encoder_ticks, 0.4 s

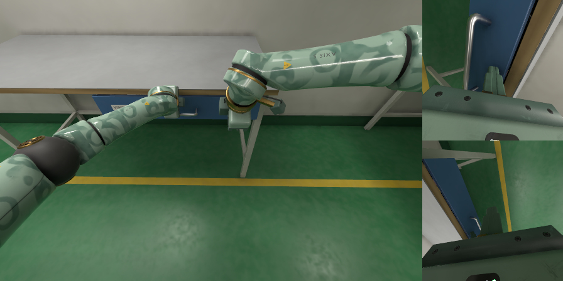R joints 125 21 -109 99 -126 81 149, 629 -63 176, 41 2 -91, -91 1 -41, 0. L joints 88 15 -76 55 39 -54 -18, 842 141 93, 81 -1 -59, 59 0 81, 0. Torso joints 127. Base. Head 0 48. Camera 251 0 517, 67 0 -74, 0 -100 0
3476,2288,807,3174,618,2966,3743,0,3053,2223,1187,2675,2492,1438,1845,0,127,0,0,2048,2048,2595

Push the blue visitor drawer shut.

3475,2288,807,3172,619,2966,3741,0,3059,2207,1186,2636,2491,1459,1830,0,127,0,0,2048,2048,2595
